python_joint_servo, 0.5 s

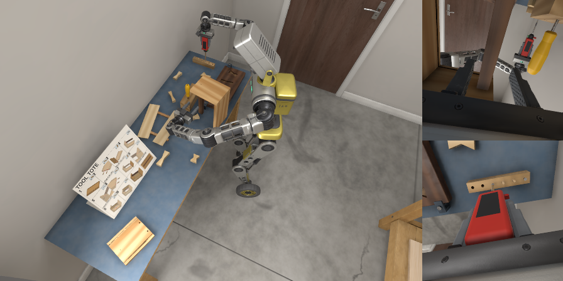R joints 80 80 -72 78 -93 98 -74, 402 -548 201, -1 0 -100, 94 -33 -1, 42. L joints 74 19 -107 51 3 86 63, 445 -7 163, -50 -87 -1, 87 -50 0, 56. Torso joints 446. Base. Camera 306 1043 1473, 1 -52 -85, -100 -6 3
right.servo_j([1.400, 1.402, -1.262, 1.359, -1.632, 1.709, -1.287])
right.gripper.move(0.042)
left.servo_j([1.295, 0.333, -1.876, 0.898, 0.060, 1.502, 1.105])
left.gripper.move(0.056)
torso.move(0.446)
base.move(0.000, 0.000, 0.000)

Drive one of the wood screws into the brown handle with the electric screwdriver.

right.servo_j([1.375, 1.401, -1.272, 1.353, -1.628, 1.675, -1.291])
right.gripper.move(0.032)
left.servo_j([1.294, 0.329, -1.876, 0.892, 0.060, 1.504, 1.106])
